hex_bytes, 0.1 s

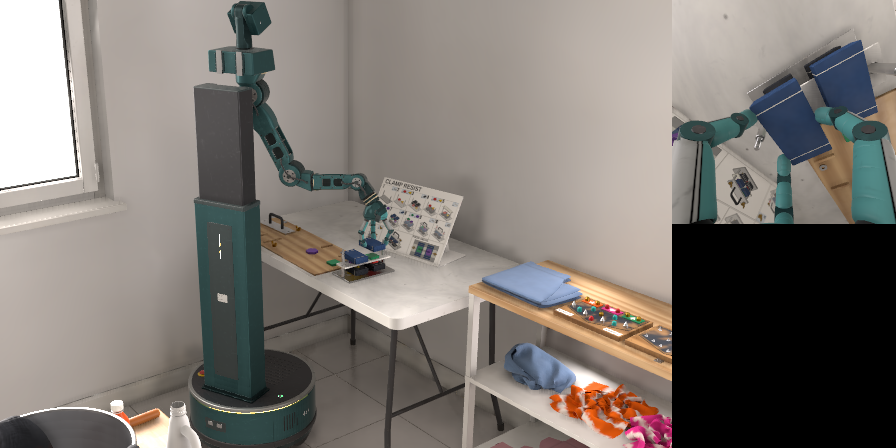R 148 1161 3236, 1 100 0, -90 1 43, 74, tips 0 -44 152, 42 24 153, -37 21 152. Base. Camera 1288, 0 32 95, 100 0 0

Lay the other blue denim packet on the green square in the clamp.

80080080080080080098C8007F280180D80D8017F280E801800800800
